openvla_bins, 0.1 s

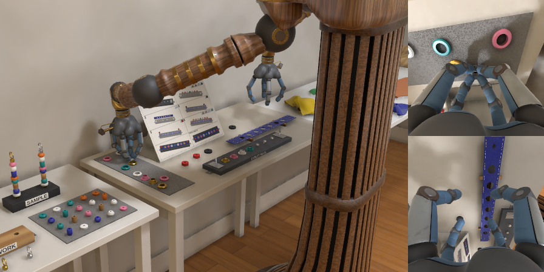R 301 -184 2599, -1 93 37, 3 37 -93, 96, tips 0 -58 179, 58 0 178, 0 58 178, -58 0 178. L -316 78 2239, 7 90 43, -99 2 11, 15, tips 0 16 180, 19 -1 180, 0 -18 180, -17 0 179. Base. Camera 942, 1 -93 -38

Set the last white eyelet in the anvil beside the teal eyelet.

128 128 128 128 128 128 125 128 128 128 128 128 128 128 128 128 128 128 128 128 122 126 128 128 128 0 128 128 128 128 128 128 128 128 128 128 128 128 128 128 128
